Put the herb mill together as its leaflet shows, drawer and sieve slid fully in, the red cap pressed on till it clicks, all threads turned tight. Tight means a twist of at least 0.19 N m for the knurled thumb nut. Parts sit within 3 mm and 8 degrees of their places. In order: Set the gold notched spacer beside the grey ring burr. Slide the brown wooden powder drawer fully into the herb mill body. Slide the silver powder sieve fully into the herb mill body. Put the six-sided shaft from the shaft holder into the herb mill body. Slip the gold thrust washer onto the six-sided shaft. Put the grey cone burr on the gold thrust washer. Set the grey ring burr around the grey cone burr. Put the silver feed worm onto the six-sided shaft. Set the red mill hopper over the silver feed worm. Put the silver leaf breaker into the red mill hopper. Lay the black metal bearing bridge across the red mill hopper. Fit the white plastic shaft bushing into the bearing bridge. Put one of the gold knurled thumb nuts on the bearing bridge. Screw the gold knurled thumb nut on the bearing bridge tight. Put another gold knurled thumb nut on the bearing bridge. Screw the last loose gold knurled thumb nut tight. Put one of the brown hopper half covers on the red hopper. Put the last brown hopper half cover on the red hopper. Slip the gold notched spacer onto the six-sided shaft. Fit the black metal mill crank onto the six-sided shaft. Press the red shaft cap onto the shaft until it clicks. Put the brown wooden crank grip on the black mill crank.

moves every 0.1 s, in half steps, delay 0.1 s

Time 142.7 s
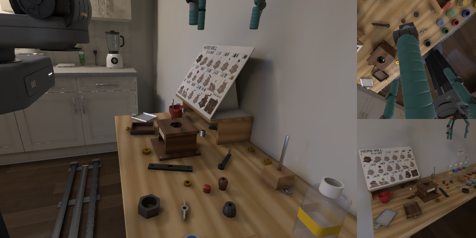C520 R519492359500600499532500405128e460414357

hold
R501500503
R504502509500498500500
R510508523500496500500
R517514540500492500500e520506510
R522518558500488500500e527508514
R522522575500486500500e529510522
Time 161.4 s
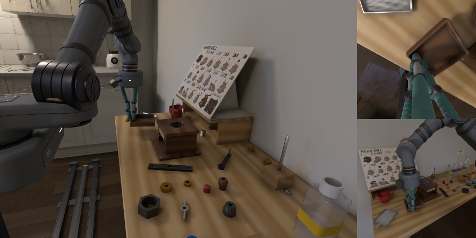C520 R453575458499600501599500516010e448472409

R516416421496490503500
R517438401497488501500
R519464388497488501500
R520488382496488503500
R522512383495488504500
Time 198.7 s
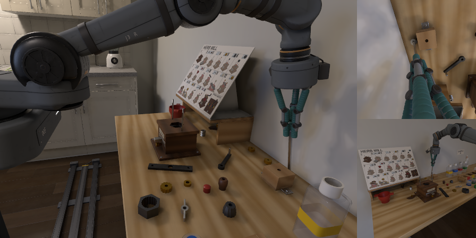C520 R581555377521598503436517425007e508480362

R504514502
R504510500
hold
R500500500
hold
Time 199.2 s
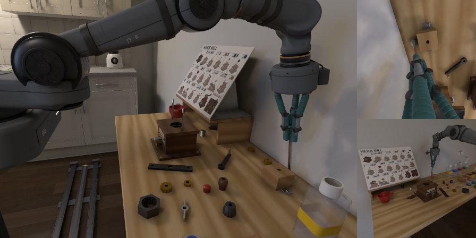C520 R582557377521598503436517425007e509482362

hold
R495500513
R491500527
R488498532
R487498529499500502500
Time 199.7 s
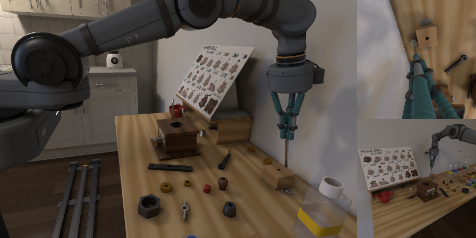C520 R581557381521598503436517425007e508481363

R484498528
R480500526500500504500
R475498523501500507500
R472500519500500509500
R470500514498500508500
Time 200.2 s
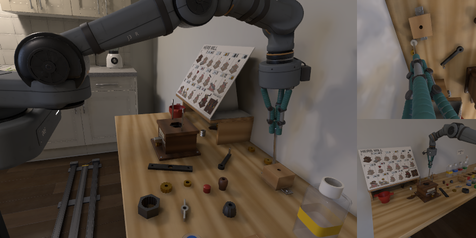C520 R576557388517598503435514425007e507480368

R465500507497500510500
R460498495498500512500
R455498486499500515500
R456498480499500515500
R458500481498500512500
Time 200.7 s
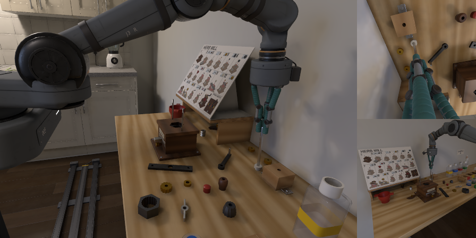C520 R565557387507600502434506425007e505476369

R461502484497500510500
R468500488497500510500
R482500491
hold
hold
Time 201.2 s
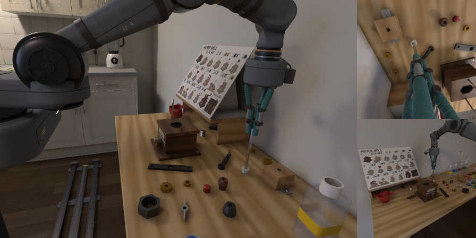C520 R558557384499600500434500425007e503473367

hold
R502488501
R502476501
R500464500
R494454504
R473446518
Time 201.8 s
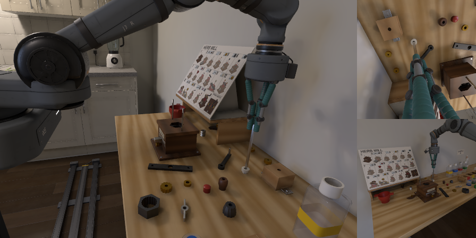C520 R558552384499600500434500425007e502472367

R450442535
R427446550
R417452556
R411460560
R410464562
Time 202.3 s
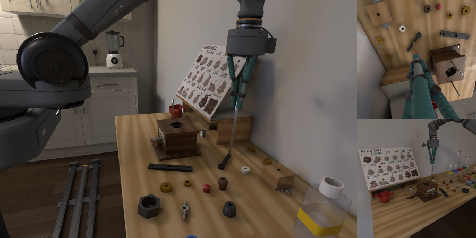C520 R544538394501600500434500425007e490458370

R407472562e441466514
R406480564e445474515
R406488564
R408494565
R416498558500500500500
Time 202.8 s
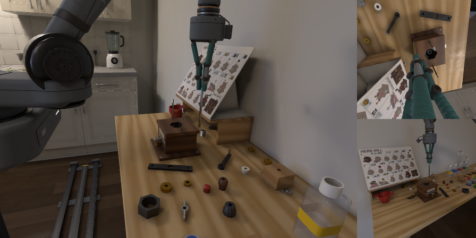C520 R519531411500600500434500425007e473449374

R431500547
R451500533
R469500520
R486500511
hold
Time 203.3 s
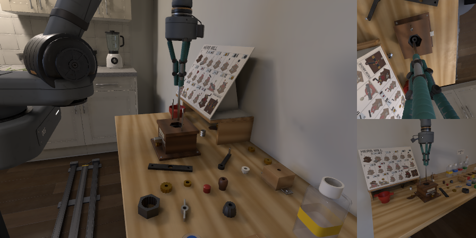C520 R503531422501600500434501425007e464446378

hold
hold
R502514496
R502528496
R502534496
